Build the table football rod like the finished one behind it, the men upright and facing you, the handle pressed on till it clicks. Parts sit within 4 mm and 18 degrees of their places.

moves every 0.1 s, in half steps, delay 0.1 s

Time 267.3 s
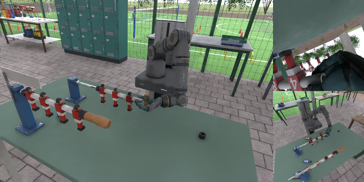C529 R504610421409478536459526412014t512522604i518550605m504548605e556543465

R482500508
R463500517
R449500524
R448500525
R456500523
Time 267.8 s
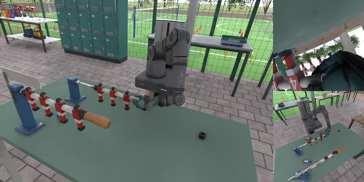C529 R500610424409478536459526412014t512522604i518550605m504548605e554542466

R464498518
R478498510
hold
Rt503511497i500490496m500498499
hold
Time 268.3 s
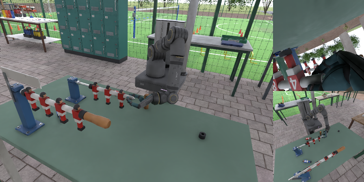C529 R493610427409478536459526412014t512522604i518550605m504548605e552540466

hold
R497500502t501506499i499495499m500499500
Rt499500500i499500500m500501500
R495500503t500499500i499501500
R494500501t500499500i500501500m500502500
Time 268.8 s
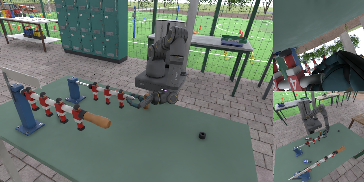C529 R493610427409478536459526412015t512522604i518550605m504548605e552540466

R494500501t500498500i500502500m500503500
R494500501t500497500i500503500m500503500
Rt500492500i500511500m500513500
R496496500499500498500t501488500i500515500m500517500
R502478492494502490500t501491500
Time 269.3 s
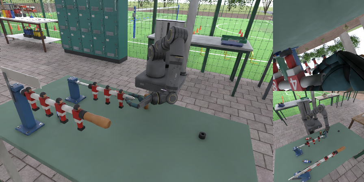C529 R492610427409478536459526412024t512518604i518555605m503554605e552540466

R507458484487506477500t501496500
R506438474478510462500
R495426471472512451500t500501500i500501500
R478424474473514444500
R459430482473516442500
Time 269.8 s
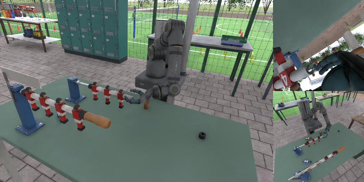C529 R493602424409499542459524412045t513510604i518568605m503568605e548530473

R442440492477516440500
R428448502477516440500
R418456515478516439500
R411462526478516439500
R412470539480518438500
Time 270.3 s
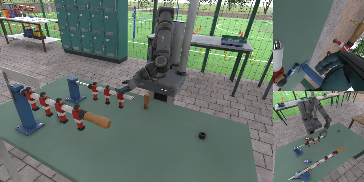C529 R482591423425545548459526412045t513510604i518568605m503568605e536518488

R413476553479518440500
R419484568478520441500
R427490581476520442500
R435498595473522442500
R443506605473522442500
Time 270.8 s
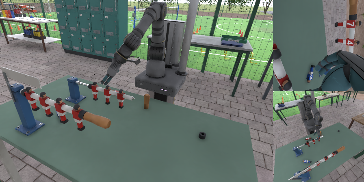C529 R465588435460579546460529413045t513510604i518568605m503568605e528513500

R451516616470524444500
R458526623469524446500
R466538630464526449500
R473550633460526451500
R482568633456528456500
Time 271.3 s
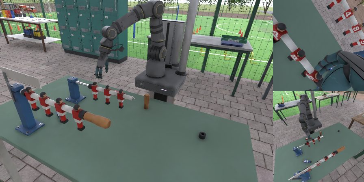C529 R457592460503596529456527414045t513510604i518568605m503568605e525512510

R488582632454528460500
R495596623452528465500
R500606613450530469500
R510616593449530472500
R518618575450528473500
